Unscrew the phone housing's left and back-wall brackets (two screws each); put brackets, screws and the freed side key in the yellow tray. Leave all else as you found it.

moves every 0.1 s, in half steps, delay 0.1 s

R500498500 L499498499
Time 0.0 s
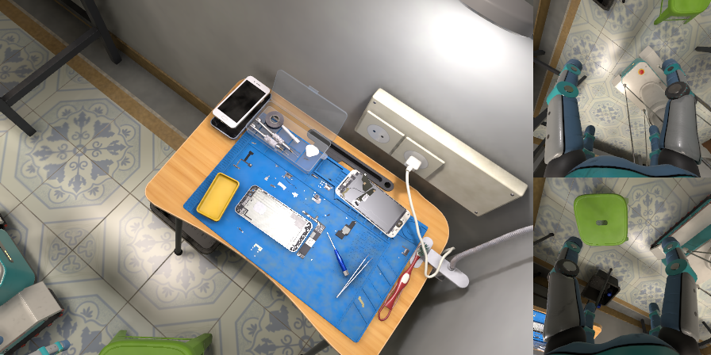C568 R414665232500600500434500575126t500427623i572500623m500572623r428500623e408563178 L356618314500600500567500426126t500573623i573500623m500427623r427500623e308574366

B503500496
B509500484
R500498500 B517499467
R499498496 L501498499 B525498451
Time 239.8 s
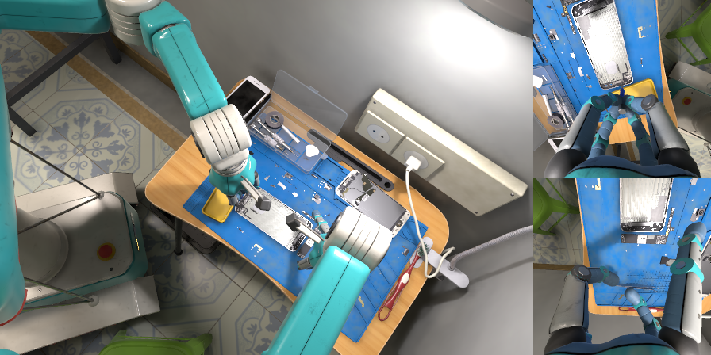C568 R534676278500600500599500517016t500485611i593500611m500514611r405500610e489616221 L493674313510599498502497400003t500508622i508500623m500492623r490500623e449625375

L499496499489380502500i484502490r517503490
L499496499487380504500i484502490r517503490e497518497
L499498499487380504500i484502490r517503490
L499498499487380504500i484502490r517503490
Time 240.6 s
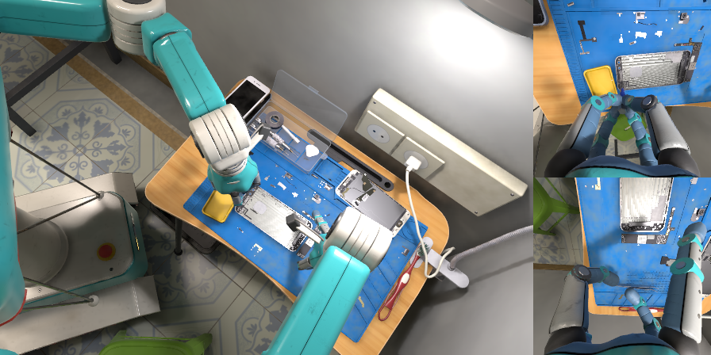C568 R534676278500600500599500517016t500485611i593500611m500514611r405500610e489616221 L493674313510599496597491522003t500508622i508500623m500492623r490500623e448630374

L500498500489380502500i484502490r517502490
L500498500487380504500i484502490r517502490
L500496500487388504500i484502490r517502490
L499490501494428503500i484502490r517502490
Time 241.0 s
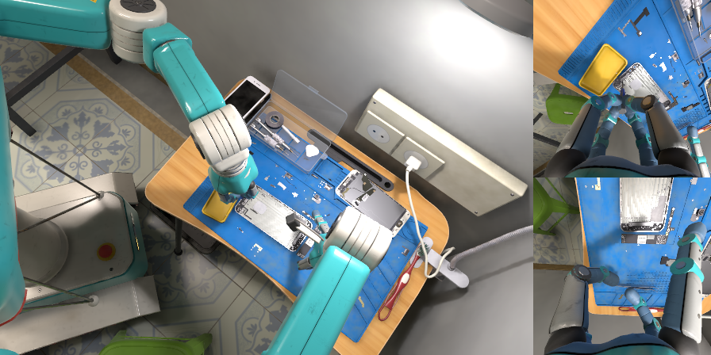C568 R534676278500600500599500517016t500485611i593500611m500514611r405500610e489616221 L493674313511599497544498590003t500508622i508500623m500492623r490500623e448634373

L499484501499480501500i484502490r517502490
L499486499504544499500t500491495i486502492m499515491r515502492
L497492500510590496500t500492496i489502494m499512493r513502494
L497496500512610495500i489502494r513502494
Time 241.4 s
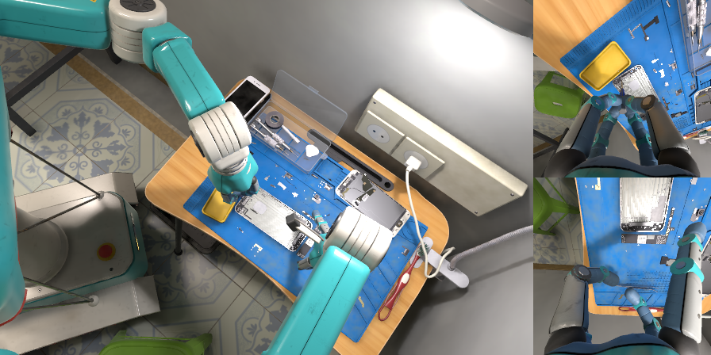C568 R534676278500600500599500517016t500485611i593500611m500514611r405500610e489616221 L493672313510599497546498589003t500508623i508500623m500492623r490500624e448634372

L497496500511616498500t500492495i488502493m499513492r514502492
L499498501511616498500t500490494i486502492m499515491r515502491
L499498499512616495500i484502491m499517490r517502490
L497498500512614495500t500489493i484502490m499517489r517502489
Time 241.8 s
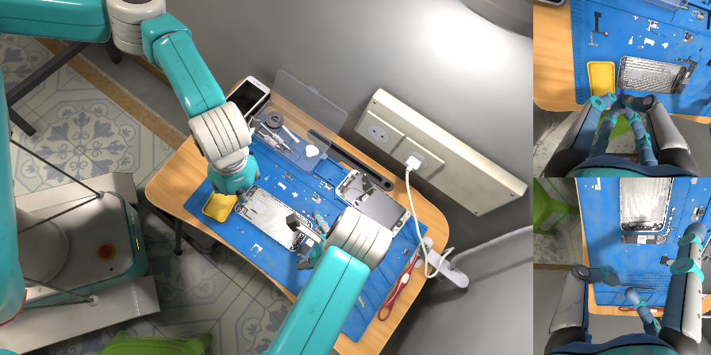C568 R534676278500600500599500517016t500485611i593500611m500514611r405500610e489616221 L493672313510599497597491525003t500508623i509500623m500492623r490500624e448630374

L497496500513616496500i484502490r517502489
L499496501511616498500t500489494i484502490r517502490
L499498501511614498500i484502490r517502490
L499496501512614495500i484502490r517502490
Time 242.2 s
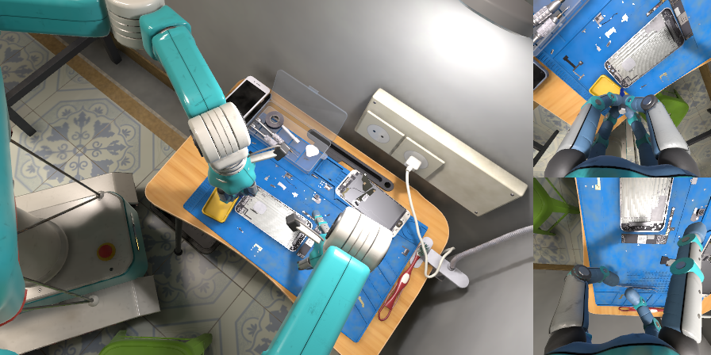C568 R534676278500600500599500517016t500485611i593500611m500514611r405500610e489616221 L493672313510600497582491443003t500508622i508500623m500492623r491500623e449626374

L499496501512616495500i484502491r517502490
L500496500511616498500i484502491r517502490e500496500
L501498501513616496500i484502491r517502490
L500498500513616496500i484502490r517502490
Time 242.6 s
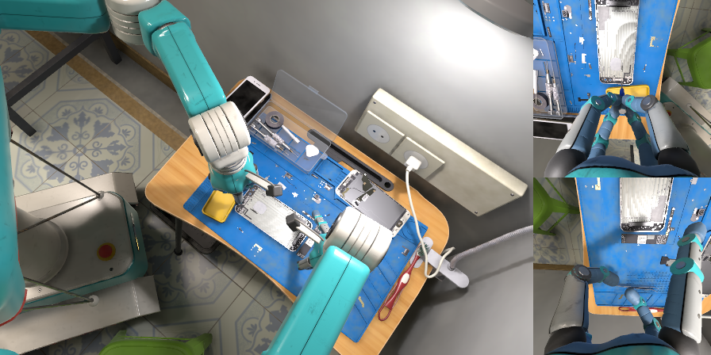C568 R534676278500600500599500517016t500485611i593500611m500514611r405500610e489616221 L493672313510600498511497401003t500508623i508500623m500492623r491500623e449624375

L499496501512616495500i484502490r517502490
L500496500510614496500i484502490r517502490
L500496500511614498500i484502490r517502490
L500496500513616496500i484502490r517502490
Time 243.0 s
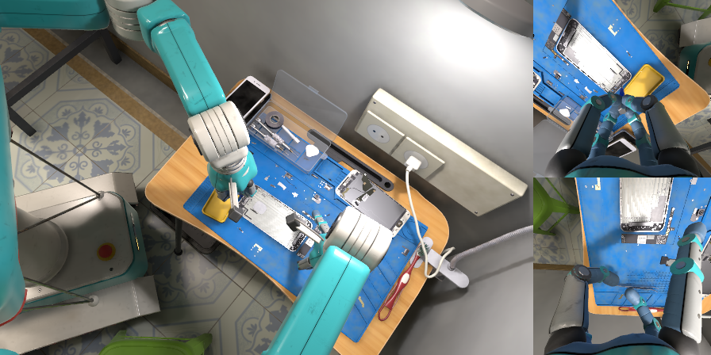C568 R534676278500600500599500517016t500485611i593500611m500514611r405500610e489616221 L493672313510599497433505426003t500508623i508500623m500492623r491500623e449622376

L500496500513616496500i484502490r517502490
L500498500513616496500i484502490r517502490
L500498497511612498500i484502490r517502490
L499496499509590498500i484502490m499517490r517502490
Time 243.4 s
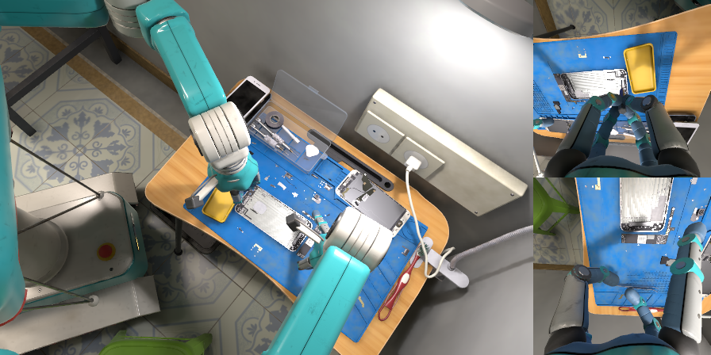C568 R534676278500600500599500517016t500485611i593500611m500514611r405500610e489616221 L493672313511599498401511503003t500508623i508500623m500492623r491500623e449620375

L499496499506564497500i484502490r517502490
L500496500504534499500t500491494i486502492m500514492r515502492
L500498500501512499500t500492496i489502494m500512494r512502494
Li489502494r513502493
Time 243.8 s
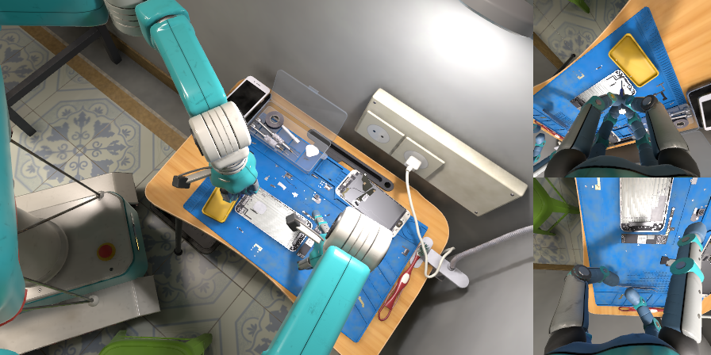C568 R534676278500600500599500517016t500485611i593500611m500514611r405500610e489616221 L493672313511599498410511541003t500508623i508500623m500491623r490500624e449619375

Li489502494r513502493
L499496499t500492495i488502494m500512493r513502493
Li488502494r513502493
Li488502494r513502493
